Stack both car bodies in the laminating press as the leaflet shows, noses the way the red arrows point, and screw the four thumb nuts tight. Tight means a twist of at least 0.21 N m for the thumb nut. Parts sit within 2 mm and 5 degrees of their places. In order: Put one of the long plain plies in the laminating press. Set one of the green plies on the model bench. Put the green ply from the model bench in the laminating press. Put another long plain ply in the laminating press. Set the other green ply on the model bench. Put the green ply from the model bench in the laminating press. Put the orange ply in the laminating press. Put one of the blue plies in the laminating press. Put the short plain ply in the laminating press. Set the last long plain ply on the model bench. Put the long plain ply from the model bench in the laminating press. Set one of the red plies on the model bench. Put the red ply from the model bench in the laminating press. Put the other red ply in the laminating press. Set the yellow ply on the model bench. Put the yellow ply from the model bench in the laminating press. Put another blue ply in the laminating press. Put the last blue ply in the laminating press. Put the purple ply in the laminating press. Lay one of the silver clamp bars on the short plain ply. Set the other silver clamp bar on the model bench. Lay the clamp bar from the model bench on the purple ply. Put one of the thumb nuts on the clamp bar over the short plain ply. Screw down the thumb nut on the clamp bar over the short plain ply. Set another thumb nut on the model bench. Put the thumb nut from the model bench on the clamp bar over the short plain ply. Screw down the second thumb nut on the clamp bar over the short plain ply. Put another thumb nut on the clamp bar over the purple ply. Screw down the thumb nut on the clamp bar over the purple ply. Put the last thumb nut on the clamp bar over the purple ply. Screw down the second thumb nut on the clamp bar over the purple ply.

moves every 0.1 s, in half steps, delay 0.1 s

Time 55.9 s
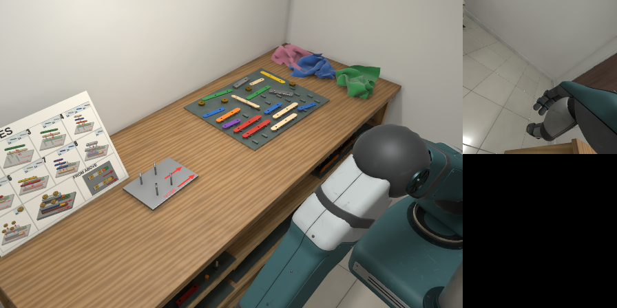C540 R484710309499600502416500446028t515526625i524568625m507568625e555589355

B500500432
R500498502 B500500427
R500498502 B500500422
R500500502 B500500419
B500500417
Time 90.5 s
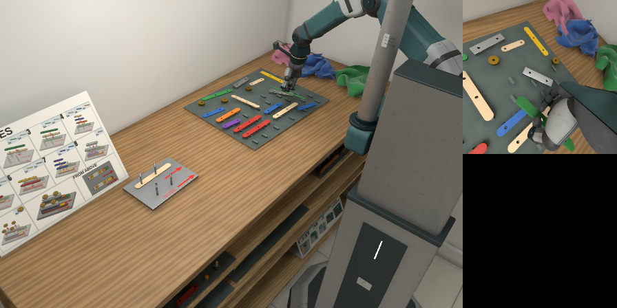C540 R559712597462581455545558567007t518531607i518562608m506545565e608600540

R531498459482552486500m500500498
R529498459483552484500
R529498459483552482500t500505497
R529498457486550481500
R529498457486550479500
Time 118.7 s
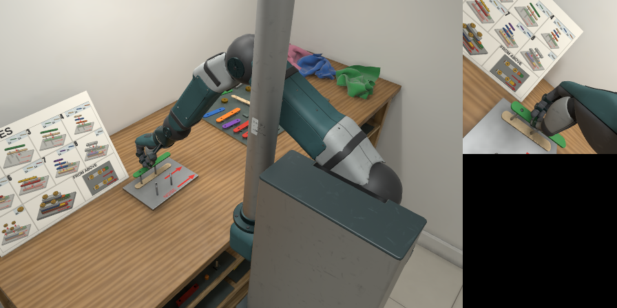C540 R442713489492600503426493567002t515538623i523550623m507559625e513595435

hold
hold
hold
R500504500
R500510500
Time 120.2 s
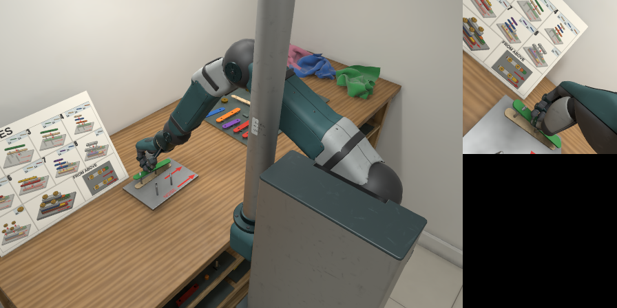C540 R442717489493600502426493567000t515539623i523550623m506554623e512598436

hold
R500502502
R499504504i501501500
R500504502500502502500
hold
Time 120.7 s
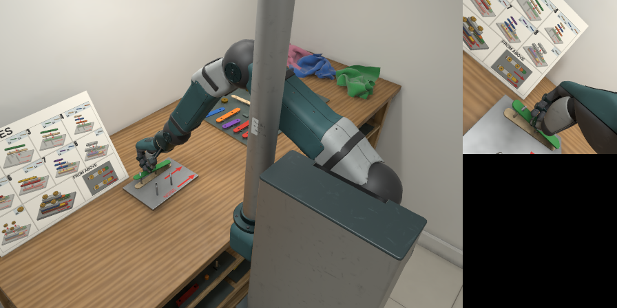C540 R442718489492600502427493568001t516538624i523552624m506556624e512599436

R498502500
R498502498
R500500498
Rt500503499i500499500m500499500
Rt500503499m500498500
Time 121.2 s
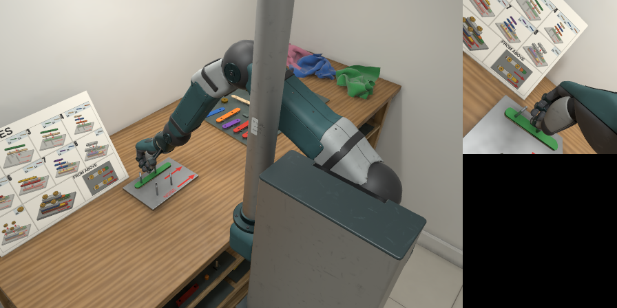C540 R441718489492600502427492568000t516540623i523552624m506556624e511599436

Rt499500501i500499501m500498501
Ri500498501m500497501
R500502500t500500502m500497501
R502506498t500503501m500497500
R502508498t500501500m500499500
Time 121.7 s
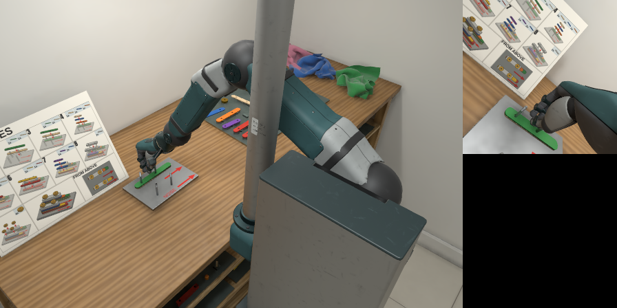C540 R442718489492600502427492568000t515540625i524551625m506551625e511599436

R502510500t501506498i499497499m500497499
R500508500t501510496i499495498m500495498
R500510500t501512495i499494497m500494497
R500510500t501511496i499494498
R500510500i498495498
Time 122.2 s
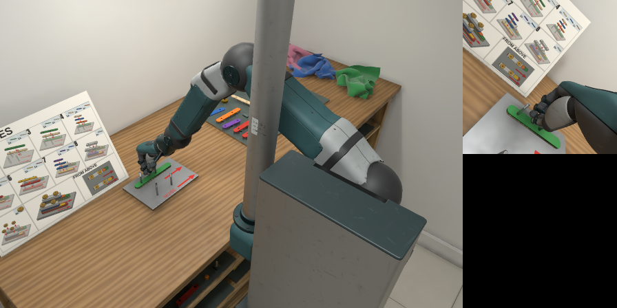C540 R442721489492600502427492568000t515543624i524550625m507550625e511600436

R500508500
R500508500
R500508500
R502508500
R502506500
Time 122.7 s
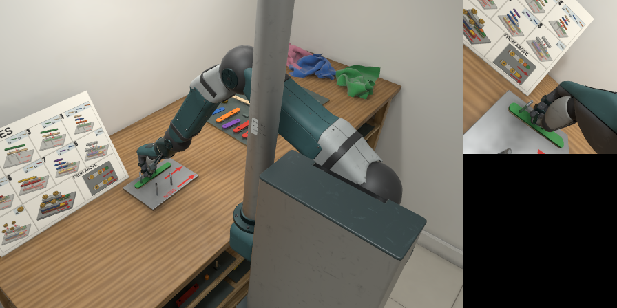C540 R442723489492600502427492568000t515543624i523550625m507550625e510602437

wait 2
R500500498
Rt501506497i499498499m499499498
Rt500495500i501507501m500508500
R500500500t500485501i501513501m500515501
Rt500483501i501514501m500516501
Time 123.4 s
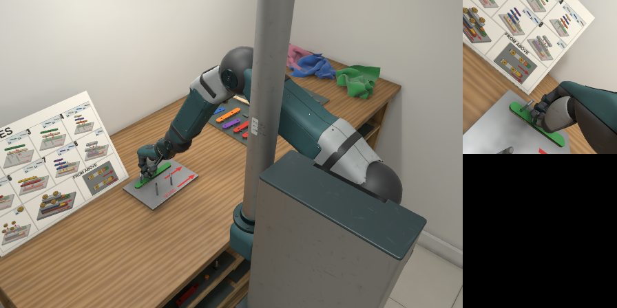C540 R442724489492600502427492568003t515538624i524556626m507557625e510603437

Rt500486501i500512500
Rt500494500
Rm500502500
hold
hold
hold
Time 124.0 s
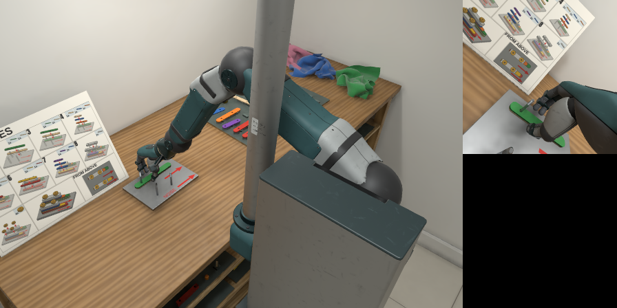C540 R442724489492600502427492568028t515525624i524568626m507568625e510603437

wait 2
R500486500
R500468500
R502446500
R504434499500500498500
R524440501501500496500
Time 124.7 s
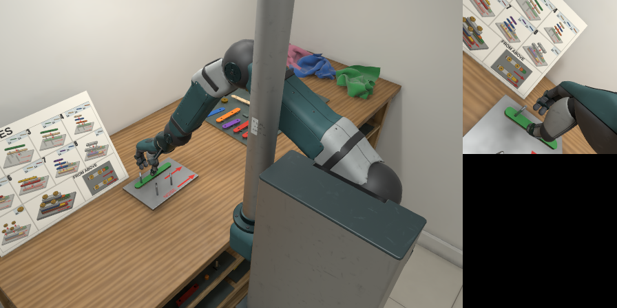C540 R442714489492600502427492568028t515525624i524568626m507568625e513596435

R554458504500500492500
R574480506500502490500
R578496505498502489500
R568504505498502489500
R554502506500500492500
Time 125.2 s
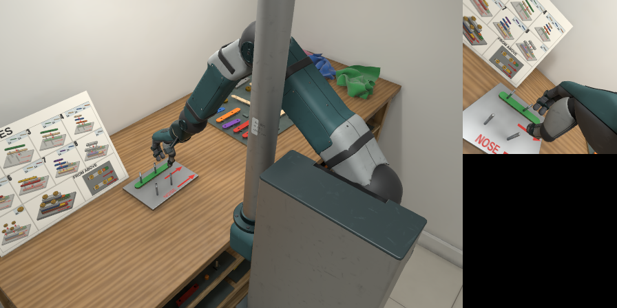C540 R459709490500600502427498569028t515525624i524568626m507568625e521586435

R536502505
R516500501500500498500
hold
hold
hold
B503500500
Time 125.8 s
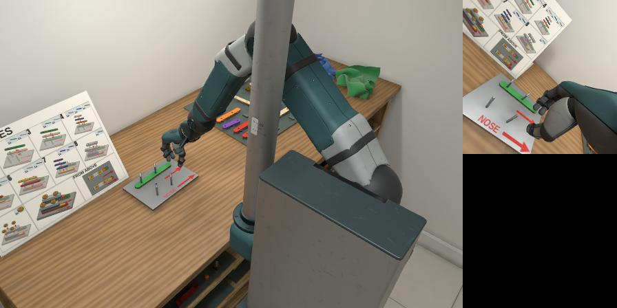C540 R464709490502600502427500569028t515525624i524568626m507568625e522585435

B509500500
B517500501
B525500503
B533500506
B540501507
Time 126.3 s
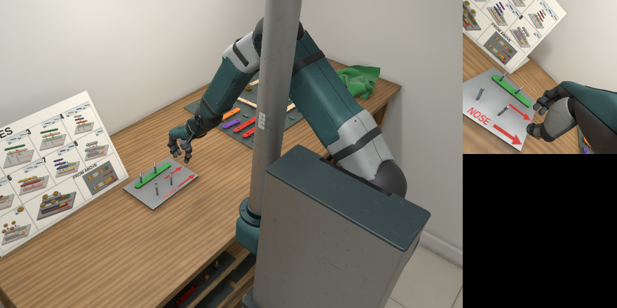C540 R470709497502600502428500570028t515525624i524568626m507568625e530585443

B547501507
B553501505
B559501503
B563501503
B568501502
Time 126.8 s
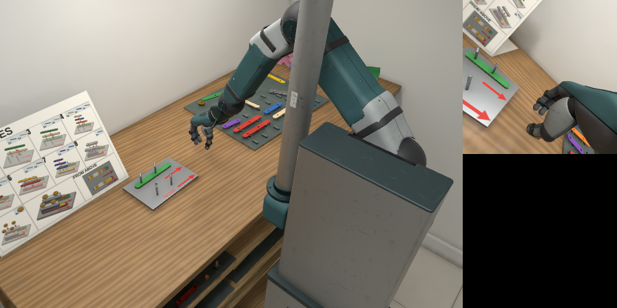C540 R485709514502600502428500569028t515525624i524568626m507568625e544585459

B571501501
B573501501
B573501500
B574501499
R500500500 B573501498
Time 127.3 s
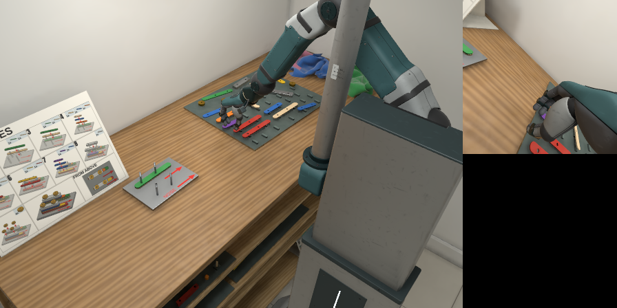C540 R512709545502600502428500569028t515525624i524568626m507568625e573585493

B572501498
B569501497
B566501497
B561501497
B556501497
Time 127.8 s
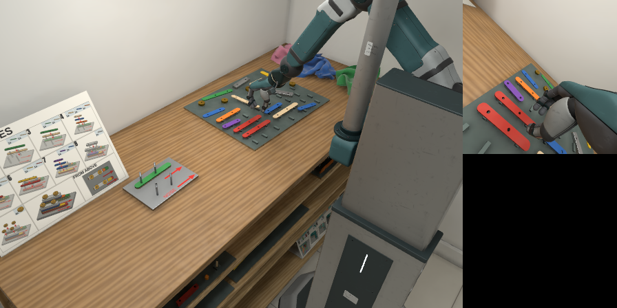C540 R536709573502600502428500569028t515525624i524568626m507568625e596585520

B550500497
B544500497
B537500499
B529501500
B521501500
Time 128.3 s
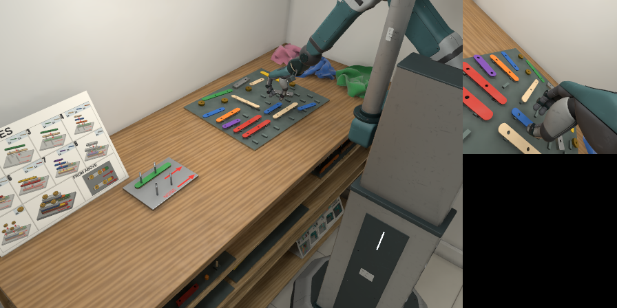C540 R551709590502600502428500569028t515525624i524568626m507568625e609585534

B512501499
hold
hold
hold
hold
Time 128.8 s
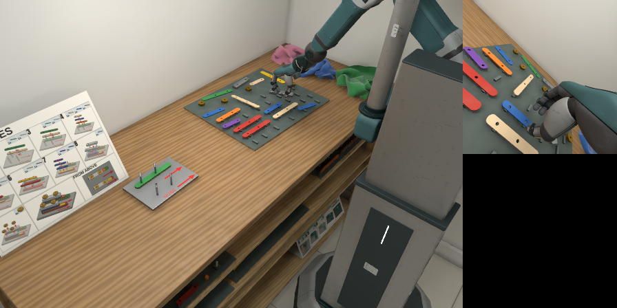C540 R555709594502600502428500570028t515525624i524568626m507568625e613585539

hold
R506514491 B500500500
R509530481
R515542474
R517548473
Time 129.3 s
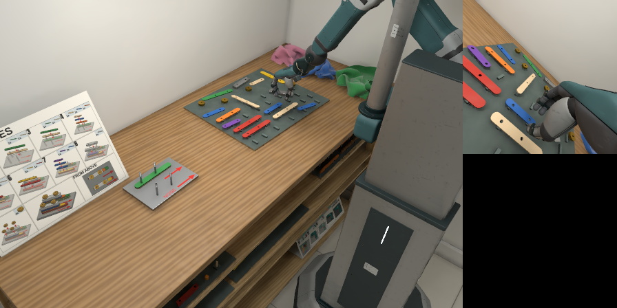C540 R556713592502600502428500569028t515525624i524568626m507568625e612587539

R512548478500500500500
R506542487
R503534494
R500528498500500500500
R500518500
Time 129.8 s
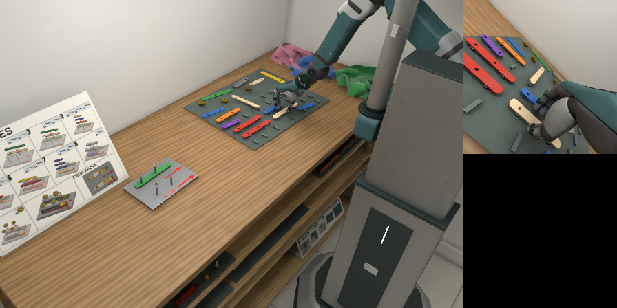C540 R559724588501600502428500569028t515525624i524568626m507568625e609593542

hold
hold
hold
Rt500505500i500494500m500495500
hold
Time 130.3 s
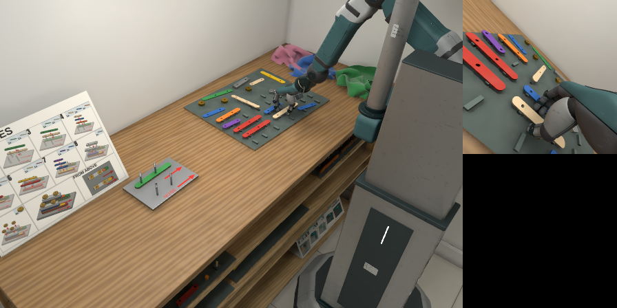C540 R559726588501600502428500569026t515526624i524567626m507567625e608594542

Rt500505500i500493500m500495500
Rt500504500i500493499m500495500
Rt500499500i500498499m500495500
Rt500501500i499498500m500499500
Rt501510497i499495498m500498498
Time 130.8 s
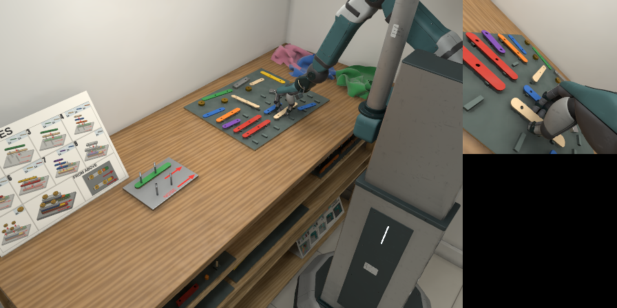C540 R559726588501600502428500569018t515528625i524561625m507561626e608594542

Rt502519494i498492497m499495497
Rt502523492i498489496m499492496
Rt502521493m499491496
hold
hold
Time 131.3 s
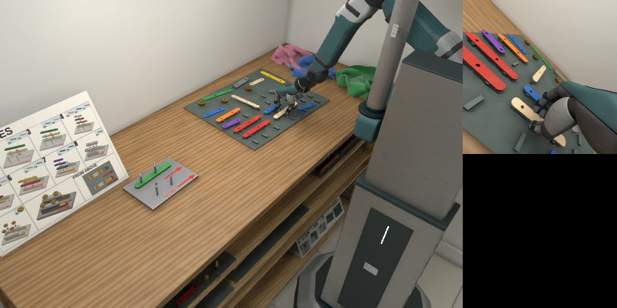C540 R559726588501600502428500569015t515531624i524560625m506561625e608594542

R500488500
R500474500
R498454500
R493438503
R466440518500498500500
